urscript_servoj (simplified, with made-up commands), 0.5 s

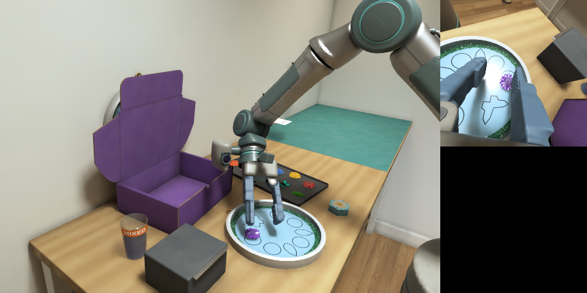R joints -4 41 99 36 76 27, 477 175 877, -49 54 -68, 71 71 5, 50. Torso joints 110. Base. Camera 162 686 1292, 60 -71 -37, -75 -66 5
servoj([-0.0721, 0.7242, 1.7315, 0.6351, 1.3207, 0.4647])
rq_move(113)
set_torso([0.110])
set_base([0.000, 0.000, 0.0000])

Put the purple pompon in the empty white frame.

servoj([0.0842, 0.7063, 1.9946, 1.1465, 1.2035, 0.4180])
set_base([0.000, 0.000, -0.0001])
